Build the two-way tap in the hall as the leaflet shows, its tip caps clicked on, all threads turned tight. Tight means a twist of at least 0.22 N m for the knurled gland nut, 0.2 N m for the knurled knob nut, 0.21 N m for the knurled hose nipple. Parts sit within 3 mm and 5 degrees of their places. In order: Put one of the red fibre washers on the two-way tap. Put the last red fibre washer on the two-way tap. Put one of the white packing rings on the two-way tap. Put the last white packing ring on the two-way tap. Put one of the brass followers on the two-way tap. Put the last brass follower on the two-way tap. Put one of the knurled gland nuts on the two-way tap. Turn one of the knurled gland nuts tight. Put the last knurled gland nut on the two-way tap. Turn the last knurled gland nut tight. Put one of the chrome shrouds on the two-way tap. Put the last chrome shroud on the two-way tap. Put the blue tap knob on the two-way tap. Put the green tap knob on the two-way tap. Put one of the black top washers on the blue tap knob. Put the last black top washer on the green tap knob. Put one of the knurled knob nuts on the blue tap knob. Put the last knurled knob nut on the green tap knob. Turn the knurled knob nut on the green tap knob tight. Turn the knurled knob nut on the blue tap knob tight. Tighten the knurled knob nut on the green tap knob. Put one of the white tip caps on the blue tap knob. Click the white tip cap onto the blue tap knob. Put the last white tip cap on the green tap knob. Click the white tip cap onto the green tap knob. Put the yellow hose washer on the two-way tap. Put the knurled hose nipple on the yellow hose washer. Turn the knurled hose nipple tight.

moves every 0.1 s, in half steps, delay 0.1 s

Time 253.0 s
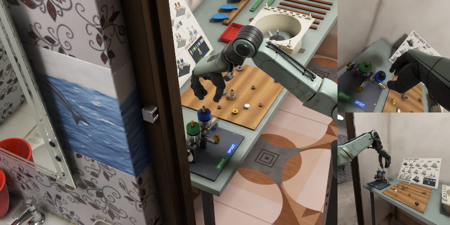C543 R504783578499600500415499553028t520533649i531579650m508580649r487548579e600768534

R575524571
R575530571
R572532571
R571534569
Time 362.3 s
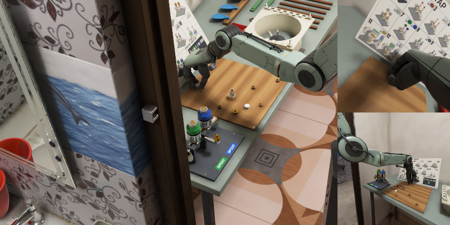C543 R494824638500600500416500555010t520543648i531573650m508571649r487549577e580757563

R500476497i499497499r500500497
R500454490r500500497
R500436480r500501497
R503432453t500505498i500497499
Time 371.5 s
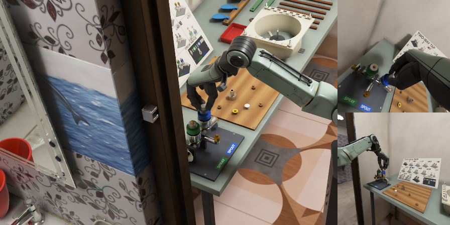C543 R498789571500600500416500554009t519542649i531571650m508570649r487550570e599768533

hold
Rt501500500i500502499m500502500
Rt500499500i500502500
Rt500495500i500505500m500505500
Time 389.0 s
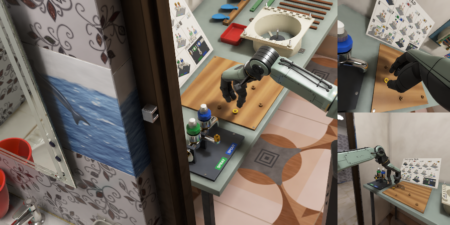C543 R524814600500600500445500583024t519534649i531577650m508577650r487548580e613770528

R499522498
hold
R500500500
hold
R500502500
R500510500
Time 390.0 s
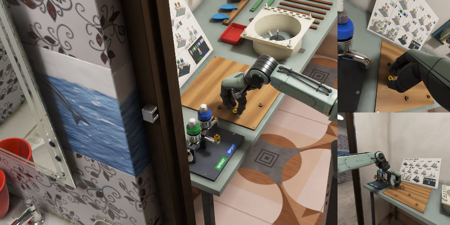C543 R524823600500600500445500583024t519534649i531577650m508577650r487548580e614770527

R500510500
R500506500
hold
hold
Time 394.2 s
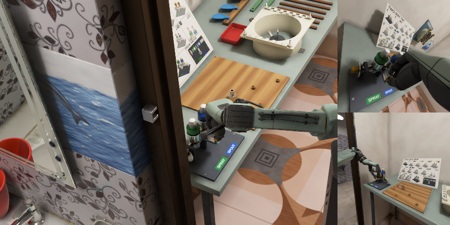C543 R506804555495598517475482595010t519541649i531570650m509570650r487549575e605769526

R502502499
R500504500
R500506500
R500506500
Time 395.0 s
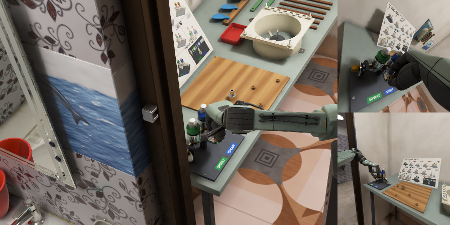C543 R506806555495598517475482595010t519541649i531569650m509570650r487549575e605769526

hold
R500502500
R500506500
hold
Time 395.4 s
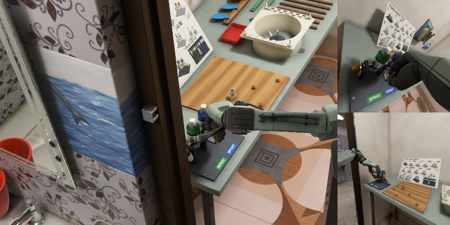C543 R506806555495598517475482595010t519541649i531569650m509570650r487549575e605769526

hold
hold
Rt500502499i500499499m500499499
Rt500499500i500499500m500499500
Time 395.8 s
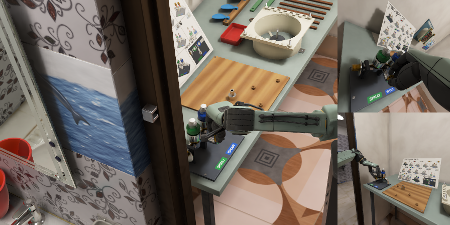C543 R506806555495598517475482595010t519541649i531569650m509570650r487549575e605769526

Ri500501500m500501500
hold
Rt500499500i500502500m500502500
Ri500502500m500502500
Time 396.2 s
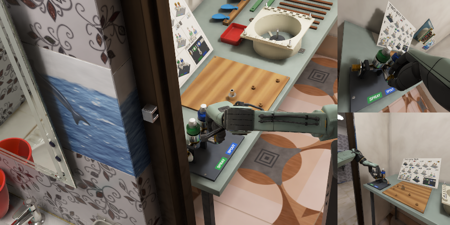C543 R506807555495598517475482595013t519539649i531571650m509571650r487549575e605769526

Rt500495500i500505500m500505500
Rt500494500i500506500m500507500r500499502
Rt501496500m500505500r500499504
Rt501499500
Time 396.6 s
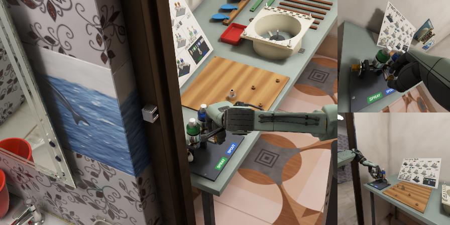C543 R506807555495598517475482595024t519534649i531576650m509577650r487549576e605769526

R500500500r500500503
hold
R500492500
R500476500t500501500
R500456500
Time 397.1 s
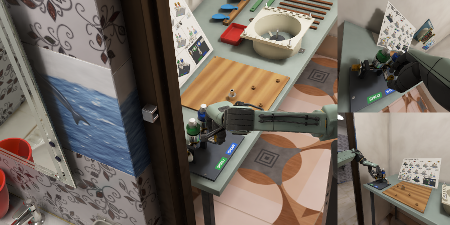C543 R506806555495598517475482595025t520534649i531578650m509578650r487548580e605769526

R500438500
R500428500
R500424500
R500434500
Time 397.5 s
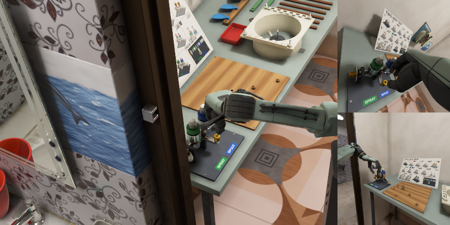C543 R506793555495598517475482595024t520535649i531578650m509578650r487549580e602769526

R500452500
R500472500
R500488500
hold
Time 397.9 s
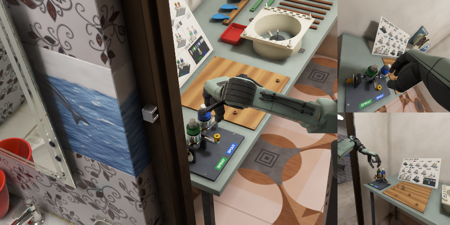C543 R506782555495598517475482595024t520535649i531578650m509578650r487549580e598768526

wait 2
Rt500498500i500503501m499499499
Rt499489502i498514503m499491493
Rt500472502i497531502m498478473
Rt500461499i494537499m499477455
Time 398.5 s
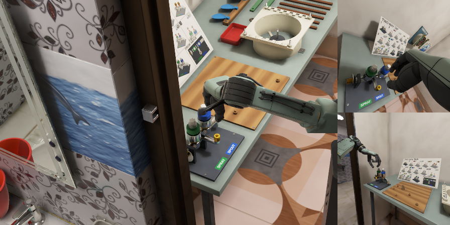C543 R506782555495598517475482595033t519528650i530588653m508571645r487549580e597768525

Rt501465496i491531495m500488458
Rm501499472
Rt500491498i495505498m501500486
Rm501499493
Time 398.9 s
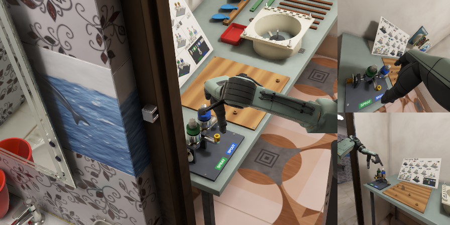C543 R506782555495598517475482595078t520490648i522621650m507553597r487549580e597768525

hold
hold
Ri500501500
R503498510t500503501i500497501
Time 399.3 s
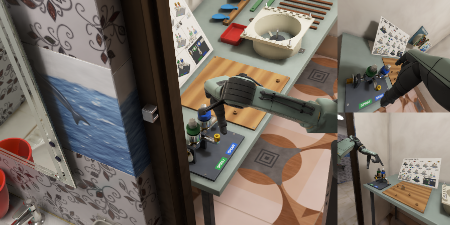C543 R506782555495598517475482595083t519487647i520624649m508552590r487549580e597768525

R506494525499498498500t500507501i500493501
R513500548497494500500t500510501i500491501
R521512576496490498500t500510500i500491500
R526522593494486499500t500510500i500496498
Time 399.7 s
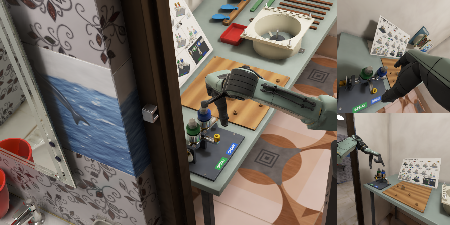C543 R509783566496599515471485594065t520497649i520612652m508552590r487549580e601769528

R526528595494484499500t500510500i500498498
R523534592493482498500t500511500i500496499
R524536589493482498500t500511500i500493500
R524538589494482499500t500511500i500490500
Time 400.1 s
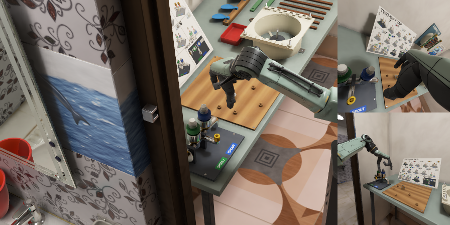C543 R514790586497600508458492590049t519511649i520606650m508552590r487549580e607769530

R523540592496480498500t500510500i500490500
R525540594495480496500t500510500i500490500
R524540597495482496500t500509500i500490500
R523542595495484496500t500509500i500489500
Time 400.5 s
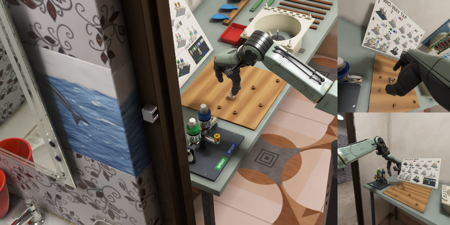C543 R519799607499600502445498583030t519523649i520592650m508552590r487549580e606769533

R520550577498488497500t500509500i500489500
R513556555499492498500t500509500i501489500
R509552528500496500500t500503499i500495499
R504540512t502519494i503480494m500500497r500500497
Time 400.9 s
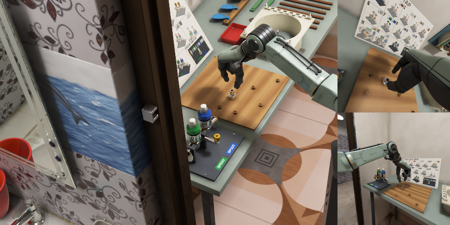C543 R523810619500600499439501579014t519533649i520580650m508552590r487549580e604769538

R501522502t500501500i500498500m499500500r499500500
Rt500501500i500499500r500500501
Rt501515495i502486495m500500498r500500499
Rt500497501i500503501m500500501r500500501
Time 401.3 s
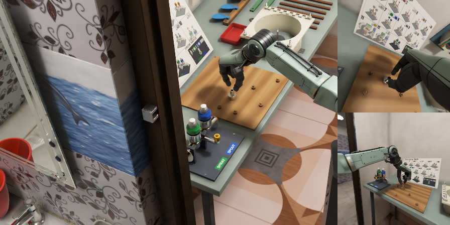C543 R523813620500600500439500579005t520539647i521573648m507552589r486548579e604769537

R500502500t500504500i500497500m500500499r500500499
R498512501t499492503i498509503m500500502r500500501
R498520501t500493502i499507502
R498524501i499507502
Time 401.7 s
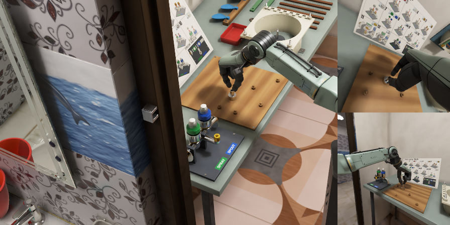C543 R523815620500600500439500579004t520540648i521573649m508552590r487548579e604769537

R500522500t500496501
R500518500
R500512500
R500506500
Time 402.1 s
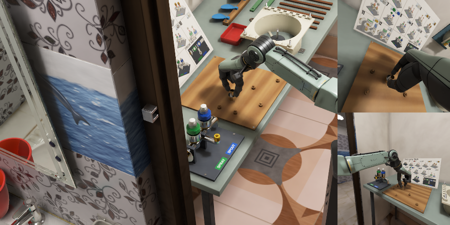C543 R522819620500600500439500579010t520536649i521576650m508552590r486548579e604769537

hold
hold
hold
R502500499500498500500t500505500i500497500
Rt500506500i500495500
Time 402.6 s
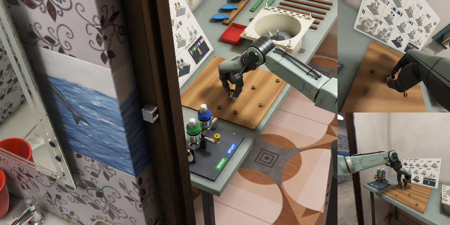C543 R523820620500600500439500579008t520537649i521576650m508552590r486548579e605769537

Rt500506500
Rt500505500i501495500
Rt500501500i500499500
Rt500504498i501496498m500500499
Rt500508497i501492497m500500496r500500497
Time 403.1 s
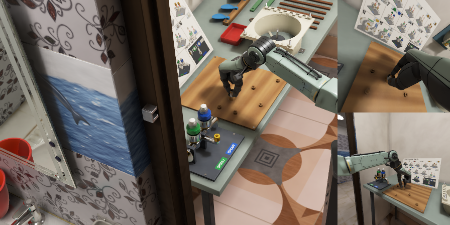C543 R523820620500600500438500579002t520541649i521572651m508552590r486548579e605769537

R500498500t501511497i502490497r500500496
R500488500t501510497m500500496
R500476497m500500496r500500497
R498454494i501491497m500500496r500500497
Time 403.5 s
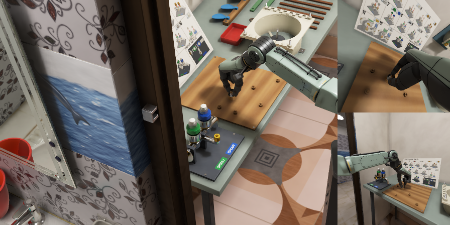C543 R523819620500600500438500579000t519542648i522571650m508552586r487549576e605769537

R495436484m500500496r500500497
R488434457500496500500m500500496r500501497
R481444427500492500500
R476454411500490500500m500500497r500501497
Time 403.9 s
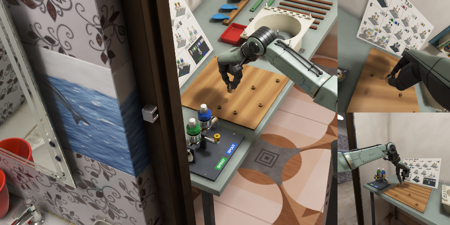C543 R521807615499600500437500578000t519542648i522571650m508553580r487549572e605769536

R474460405499488498500
R474464405499486498500t502509497m500501497r500501497
R474464405497486500500
R474464405497486500500
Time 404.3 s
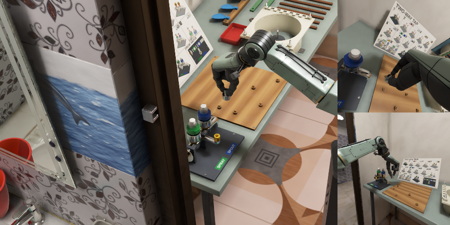C543 R515796592500600501430499571001t520542648i522571650m508553577r486550568e609769530

R473466403498486501500
R475468402498486501500
R475472402499488498500
R475490409499490498500
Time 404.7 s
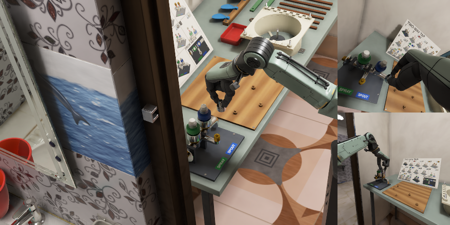C543 R510789573499600501424499565001t520542648i522571650m508554576r486551568e609769529

R477512422497490500500
R486532451
R495544479498496501500
R498542494498498501500
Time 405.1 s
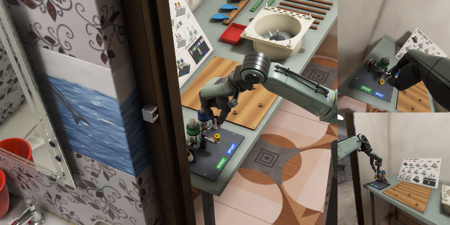C543 R506791556500600501420500560001t520542648i522571650m508554576r486551568e610769528

R500534500
R500518500
hold
R500500500
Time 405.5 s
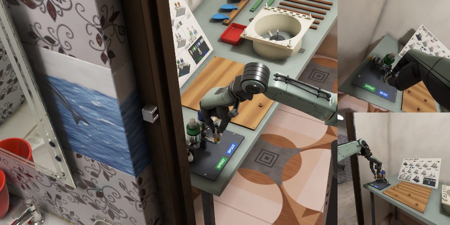C543 R506798556500600500420500559001t520542648i522571650m508554576r486551568e613770527

hold
hold
R501500502
R500504503
R498506501
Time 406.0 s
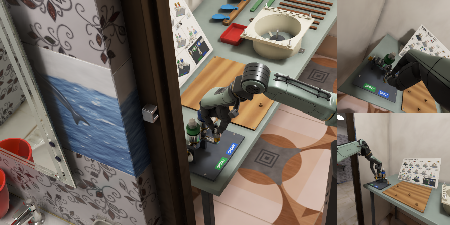C543 R506799556500600500420500559001t520542648i522571650m508554576r486551568e613770527

R500506500
R500506500
R500508500
hold
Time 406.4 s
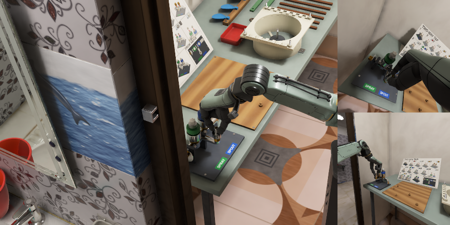C543 R506800556500600500420500559001t520542648i522571650m508554576r486551568e613770527

hold
hold
R502500499
hold
hold
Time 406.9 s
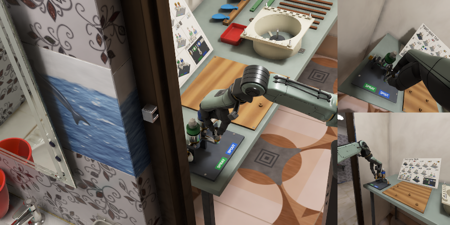C543 R506801556500600500420500559001t520542648i522571650m508554576r486551568e614770527

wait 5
R502496499t501505499i501495499
R499494498t500499500i500499500
Ri500500499
Ri500500499
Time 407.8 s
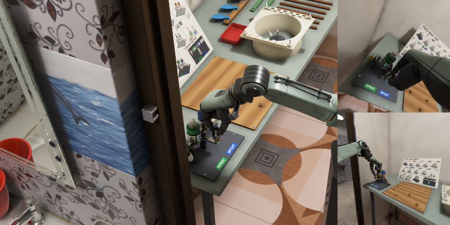C543 R506800556500600500420500559003t520541648i522572650m508554576r486551568e613770527

Rt500499500i500501500
R502500499i499501500
R503502498501500502500t500495500i499505500m500500501r500500501
R505504496502500503500t500491500i499509500m500500502r500498506
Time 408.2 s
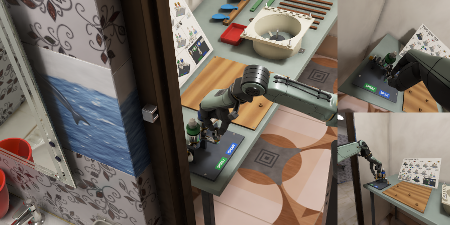C543 R506800555499600501420499559006t520539648i521574650m508554576r486551568e614770527

R506506495502500503500t500489500i499511500m500499508r500499506
R506506495504500505500t500488500i499511500m500499506r500499507
R506506495504500505500t500489500i499511500m500497506r500499506
R506506495502500503500t500489500i500511500m500498505r500499505
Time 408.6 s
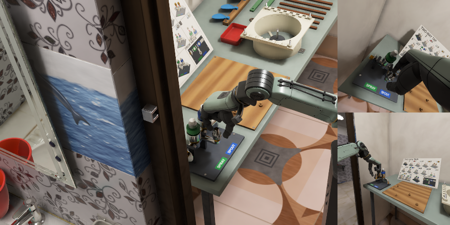C543 R507802554496600503420495559027t520524648i520588650m508552583r487549576e618769527

R506504495502500503500t500489500i500511500m500501506
R506504495504500505500t500488500i500511500
R505506496504500505500t500488500i500511500r500500501
R506508495502500503500t500489500i500510500
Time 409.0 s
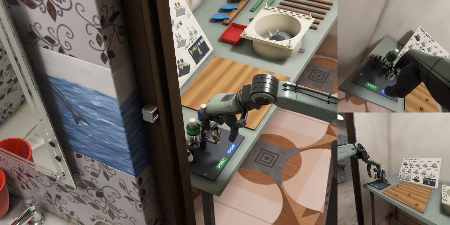C543 R508803554494600505420492559046t520512649i520601650m508552589r487548579e621769526

R506506495502500503500t500489500i500510500
R508506497502500503500
R505506496504500505500
R505506496504500505500
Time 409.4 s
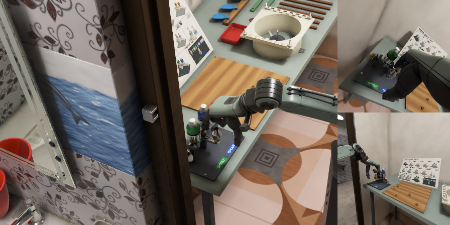C543 R509804553490599507420488559065t519499649i520613650m508553589r487548580e626769526

R506506495502500503500
R506508495502500503500
R505508496504500505500
R505506496
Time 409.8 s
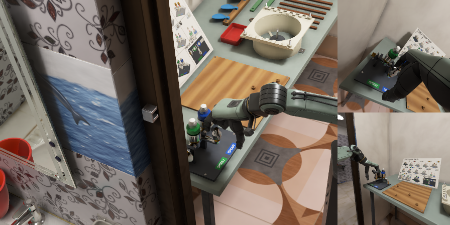C543 R510806552488599509420485559065t519499649i520613650m508553589r487548580e628769526

R506508495502500503500
R506508495504500505500
R506508495504500505500
R505508496
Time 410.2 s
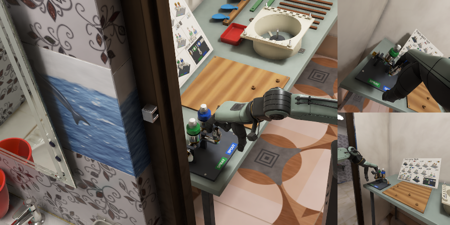C543 R512807551485598512421481558065t519499649i520613650m508553589r487548580e632768526

R506508498502500503500
R505506496504500505500
R508504494
R511500492
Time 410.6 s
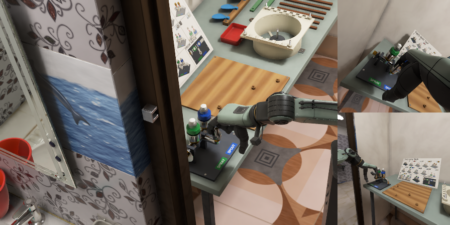C543 R513809550482597514422477558066t519499649i520615650m508553589r487548580e635767527

R510500493
Ri500495501
Ri500493501
Ri500492502
R507500500i500491502
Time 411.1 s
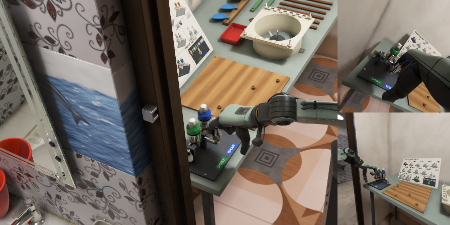C543 R514809550482597514422478558068t519499649i520618649m508553589r487548580e636767527

R523500508i500490502
R541500515i500488502
R548502504i499487502
R540504483i500486502
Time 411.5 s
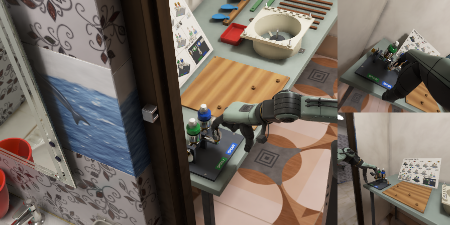C543 R518808552482597514422478558066t519499649i519616649m508553589r487548580e640766526

R515502464i501492501
R492500456i500503500
R471500461i500507499
R461500474i500507499
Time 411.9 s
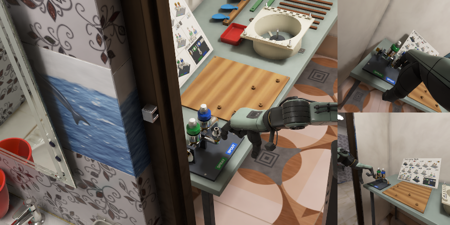C543 R519809543482597514422477558062t520499649i519607651m508553589r487548580e642766530

R462500496i500506499
R469500515i500508499
R486500535i500507499
R506500548i499507499
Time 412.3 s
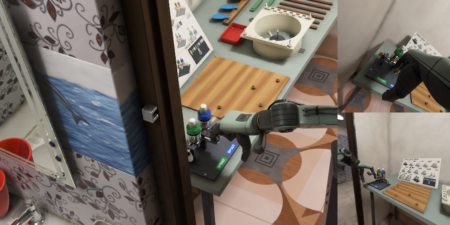C543 R513809544482597514421477558064t520499649i521610650m508553589r487548580e636767529

R529500546i498505499
R547500533i496500500
R549502509i496494501
R539504486i498490502
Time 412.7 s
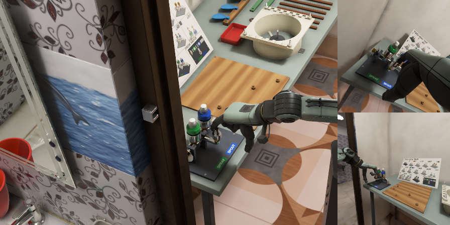C543 R520809551482597513421478558068t519499649i518619649m508553589r487548580e642766526

R515500467i500493501
R491500457i501496501
R471500461i502499500
R457502472
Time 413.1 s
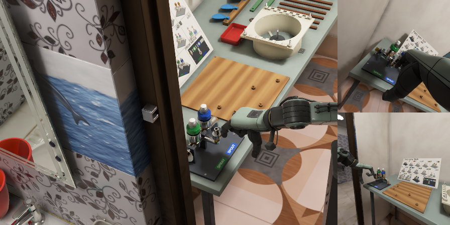C543 R520808543481597514422476559063t519499649i517608650m508553589r487548580e642766530

R456504495i503505500
R466502515i502508499
R486500535i501508499
R507500547i500505499
